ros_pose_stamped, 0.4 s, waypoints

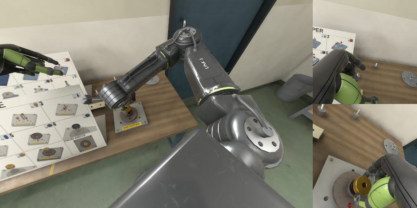R 427 -129 996, 0 0 -100, 84 -54 0, 22, tips 16 22 124, 14 72 126, 6 45 63, -10 42 56, -22 42 51. L 524 16 1236, 0 -73 -68, -100 -1 0, 40, tips 15 -9 124, 15 -85 125, 6 -43 74, -10 -40 66, -22 -39 59. Base. Head -39 51. Camera 84 -47 1421, 49 -40 -78, -63 -78 0
right_pose: {position: {x: 0.4269, y: -0.1292, z: 0.9965}, orientation: {x: -0.879, y: -0.477, z: 0.001, w: 0.001}}
right_gripper: {position: 0.0218}
right_thumb: {thumb_x: 0.0161, thumb_y: 0.0216, thumb_z: 0.1244}
right_index: {index_x: 0.0142, index_y: 0.0723, index_z: 0.1260}
right_middle: {middle_x: 0.0062, middle_y: 0.0447, middle_z: 0.0627}
right_ring: {ring_x: -0.0104, ring_y: 0.0422, ring_z: 0.0559}
right_little: {little_x: -0.0219, little_y: 0.0416, little_z: 0.0507}
left_pose: {position: {x: 0.5237, y: 0.0163, z: 1.2356}, orientation: {x: 0.651, y: -0.646, z: 0.281, w: 0.281}}
left_gripper: {position: 0.0399}
left_thumb: {thumb_x: 0.0153, thumb_y: -0.0091, thumb_z: 0.1243}
left_index: {index_x: 0.0150, index_y: -0.0847, index_z: 0.1252}
left_middle: {middle_x: 0.0063, middle_y: -0.0432, middle_z: 0.0739}
left_ring: {ring_x: -0.0103, ring_y: -0.0403, ring_z: 0.0660}
left_little: {little_x: -0.0216, little_y: -0.0395, little_z: 0.0595}
base: {forward: 0.0000, left: 0.0000, turn_left: 0.000}
head: {pan: -0.676, tilt: 0.887}

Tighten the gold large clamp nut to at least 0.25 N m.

right_pose: {position: {x: 0.4256, y: -0.1295, z: 0.9965}, orientation: {x: -0.623, y: -0.782, z: 0.001, w: 0.006}}
right_gripper: {position: 0.0315}
right_thumb: {thumb_x: 0.0152, thumb_y: 0.0143, thumb_z: 0.1244}
right_index: {index_x: 0.0151, index_y: 0.0789, index_z: 0.1259}
right_middle: {middle_x: 0.0062, middle_y: 0.0436, middle_z: 0.0699}
right_ring: {ring_x: -0.0099, ring_y: 0.0400, ring_z: 0.0605}
right_little: {little_x: -0.0219, little_y: 0.0405, little_z: 0.0543}
left_pose: {position: {x: 0.5231, y: 0.0152, z: 1.2358}, orientation: {x: 0.651, y: -0.647, z: 0.281, w: 0.281}}
left_thumb: {thumb_x: 0.0153, thumb_y: -0.0097, thumb_z: 0.1241}
left_middle: {middle_x: 0.0064, middle_y: -0.0439, middle_z: 0.0734}
left_ring: {ring_x: -0.0103, ring_y: -0.0402, ring_z: 0.0659}
left_little: {little_x: -0.0209, little_y: -0.0396, little_z: 0.0589}
base: {forward: -0.0001, left: 0.0000, turn_left: 0.000}
head: {pan: -0.674, tilt: 0.886}
